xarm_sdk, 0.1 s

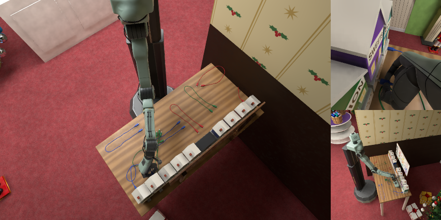R 778 40 28, 26 37 -89, 53 -83 -19, 0, tips 20 43 129, 24 70 132, 8 55 75, -13 51 67. Base. Camera 920 181 1485, -38 -3 -92, 1 100 -4
arm.set_servo_cartesian([777.7, 40.2, 27.7, -167.8, -24.3, 27.5])
arm.set_gripper_position(0)
arm.move_thumb(20.0, 43.2, 128.9)
arm.move_index(24.1, 69.7, 131.6)
arm.move_middle(7.9, 54.5, 75.2)
arm.move_ring(-13.4, 51.4, 67.2)
base.move(0.0, 0.0, 0.0)

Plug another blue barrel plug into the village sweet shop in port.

arm.set_servo_cartesian([781.6, 43.4, 27.6, -167.7, -24.4, 27.5])
arm.move_thumb(24.8, 61.7, 119.2)
arm.move_index(28.0, 52.0, 121.0)
arm.move_middle(8.0, 53.8, 75.5)
arm.move_ring(-13.4, 50.8, 67.4)
